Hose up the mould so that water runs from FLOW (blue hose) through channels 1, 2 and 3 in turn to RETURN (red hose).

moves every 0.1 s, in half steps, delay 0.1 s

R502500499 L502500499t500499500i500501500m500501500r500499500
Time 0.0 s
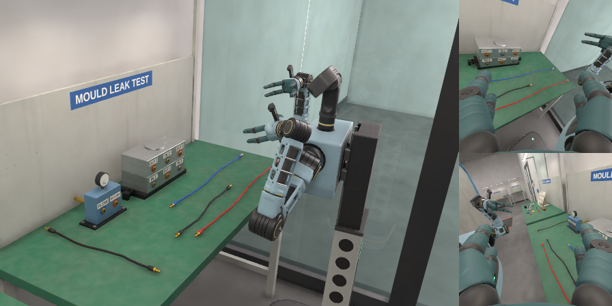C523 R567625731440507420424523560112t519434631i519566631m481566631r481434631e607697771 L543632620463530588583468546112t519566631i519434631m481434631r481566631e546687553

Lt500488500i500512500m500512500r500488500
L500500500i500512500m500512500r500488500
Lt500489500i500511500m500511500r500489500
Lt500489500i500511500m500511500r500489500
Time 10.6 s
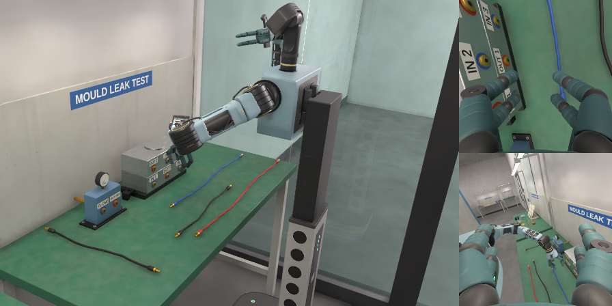C523 R532573745434507425428523566112t519434631i519566631m481566631r481434631e575645782 L464700689496593536574527438044t519530631i519470631m481470631r481530631e478636594

L514526451449464490500e477486551
L507514463462474495500e484488539
L504508475476484498500
L502502486
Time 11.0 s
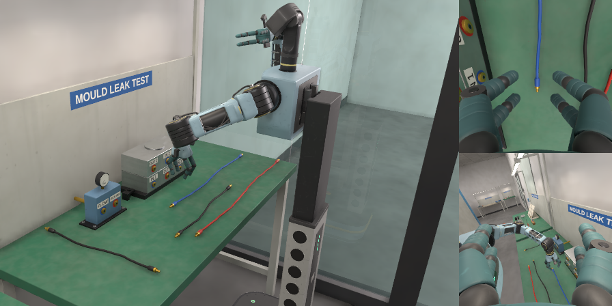C523 R532573745434507425428523566112t519434631i519566631m481566631r481434631e575645782 L467707680500600506588503452044t519530631i519470631m481470631r481530631e474633602

hold
hold
hold
L502514499t500495500i500505500m500505500r500495500
L500532497
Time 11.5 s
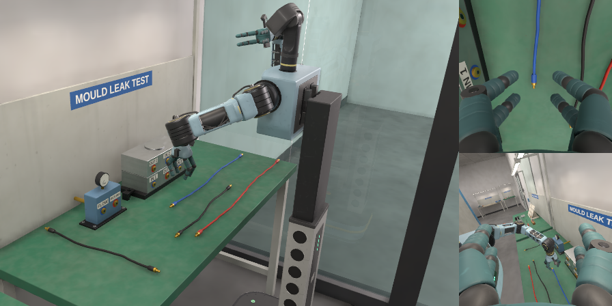C523 R532573745434507425428523566112t519434631i519566631m481566631r481434631e575645782 L467707678500600500589500455044t519530631i519470631m481470631r481530631e474633604

L499556498500502500500t500495500i500505500m500505500r500495500
L498574497t500495500i500505500m500505500r500495500
L498588497500504500500t500496500i500505500m500505500r500495500
L496594495t500490497i500515496m500515496r500485496
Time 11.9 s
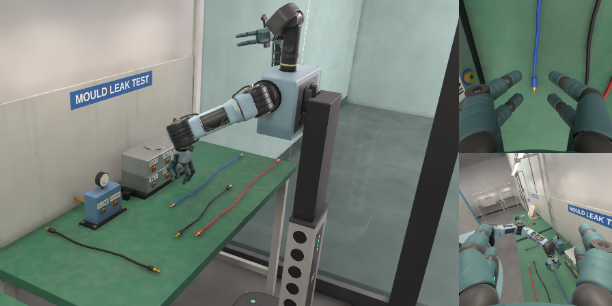C523 R532573745434507425428523566112t519434631i519566631m481566631r481434631e575645782 L467715678501600500589499455033t519524631i519475631m481475631r481525631e475636605

L498590497t500499500i500502500m500502500r500498500
L499580496501502502500
L502564496e510522520
L502548496
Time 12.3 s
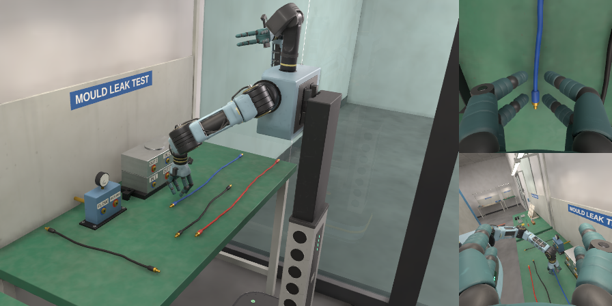C523 R532573745434507425428523566112t519434631i519566631m481566631r481434631e575645782 L466730678501600500588499453022t519520631i519481630m481481630r481519630e477642609

L502534499
L500524497
hold
L502506499
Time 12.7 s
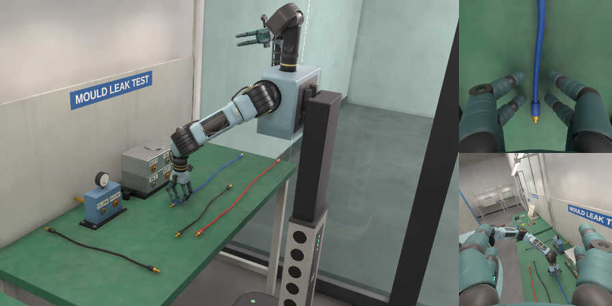C523 R532573745434507425428523566112t519434631i519566631m481566631r481434631e575645782 L466736678500600500588500453026t519521631i519479631m481479631r481521631e478645612

hold
hold
hold
Lt500495500i500505500m500504500r500495500
hold
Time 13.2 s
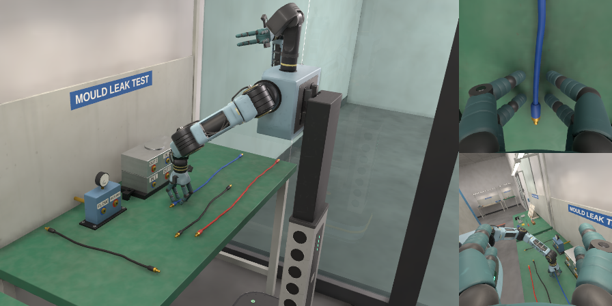C523 R532573745434507425428523566112t519434631i519566631m481566631r481434631e575645782 L466737678500600500588500453026t519521631i519479631m481479631r481521631e478645612

Lt500495500m500505500
Lt500495500i500505500m500504500r500495500
Lt500495500i500505500m500504500r500495500
Lt500495500m500504500
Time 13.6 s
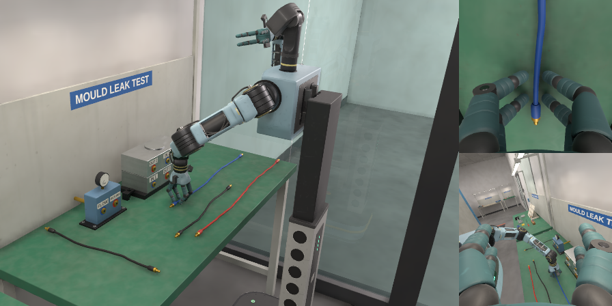C523 R532573745434507425428523566112t519434631i519566631m481566631r481434631e575645782 L466737678500600500588500453016t519516631i519484631m481483631r481516631e478645612

Lt500495500i500505500m500504500r500495500
Lt500495500i500505500m500504500r500495500
Lt500495500m500504500
Lt500495500i500505500m500499500r500495500
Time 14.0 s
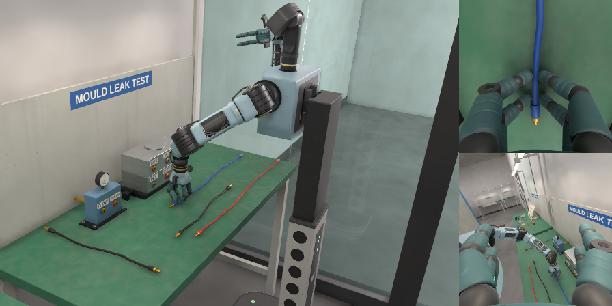C523 R532573745434507425428523566112t519434631i519566631m481566631r481434631e575645782 L466737678500600500588500453005t519510631i519489631m481488631r481511631e478645612

Lt500494500i500506500r500495500
Lt500493499i500507499r500494500
Lt500497499i500503499r500494500
Lr500493499
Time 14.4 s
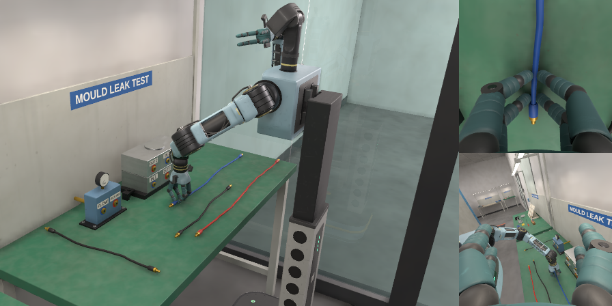C523 R532573745434507425428523566112t519434631i519566631m481566631r481434631e575645782 L466737678500600500588500453004t519509633i519489633m481486631r481509632e478645612

Lt500490496i500513495m500510497r500489495
Lt500477487i500532481m500530484r500471481
Lt500467477i500545463m500544467r500459463
Lt500464472i500548455m500547460r500455455
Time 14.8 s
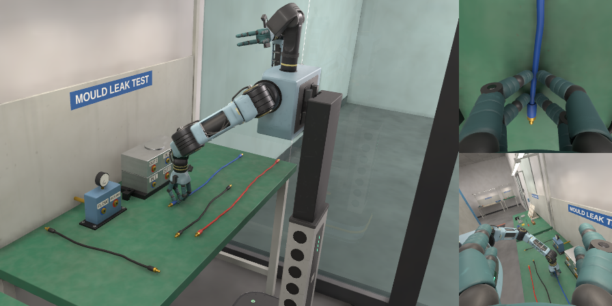C523 R532573745434507425428523566112t519434631i519566631m481566631r481434631e575645782 L466737678500600500588500453003t519509632i519489632m481485632r481506632e478645612

L500502497
L500486497i500548456
L498468494500504500500t500464473
L490454480500512500500
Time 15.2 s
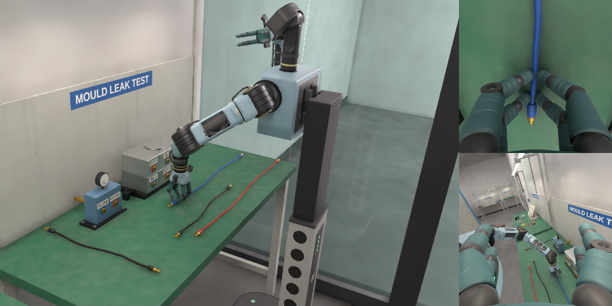C523 R532573746434507425428523566112t519434631i519566631m481566631r481434631e575645782 L466737678500600500588500453003t519508632i519489632m481485631r481506632e478645612

L481450464500524500500
L473462445500536500500
L465474434500544500500
L460484428500548500500
